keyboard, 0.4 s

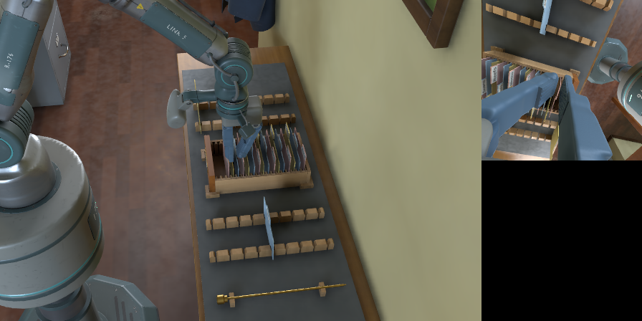R -13 864 835, -1 100 0, -99 -1 -14, 8. Base. Camera 1041, 0 73 69, 100 -1 0

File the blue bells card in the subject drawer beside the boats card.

> d41 f23 s67
